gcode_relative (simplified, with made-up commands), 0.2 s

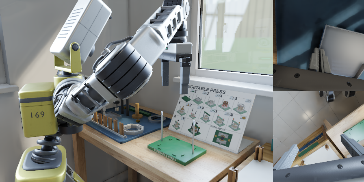R 330 -300 404, 0 0 -100, 0 100 0, 110. L 257 652 30, 0 1 -100, 40 -92 -1, 3. Base. Camera 42 -881 535, 28 93 -22, 96 -29 -2

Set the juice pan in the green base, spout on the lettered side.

T2 G91 G1 X8.0 Y-14.9 Z28.2 A0.1 B-0.3 C-2.4 S0.0
